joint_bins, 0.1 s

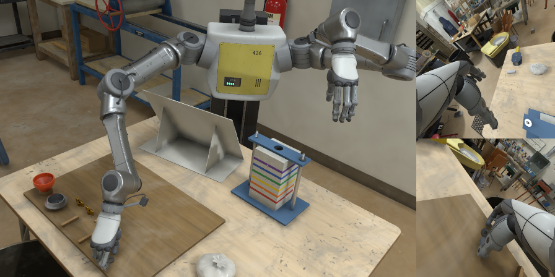R joints 72 54 -108 68 55 -29 79, 804 -429 16, 0 0 -100, 97 -26 0, 20, tips 16 25 122, 17 76 123, 7 47 80, -11 43 71. L joints 85 64 -47 119 76 -99 70, 621 193 463, 0 0 -100, -100 0 0, 104, tips 9 10 133, 25 -112 135, 6 -113 135, -11 -113 131. Torso joints 672. Base. Camera 1613 -204 953, -85 4 -52, 2 100 6

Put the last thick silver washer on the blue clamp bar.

128 128 128 128 128 128 128 43 129 130 128 128 126 128 128 128 128 128 128 128 128 128 128 128 128 128 128 255 128 128 128 128 128 128 128 128 128 128 128 128 128 128 128 128
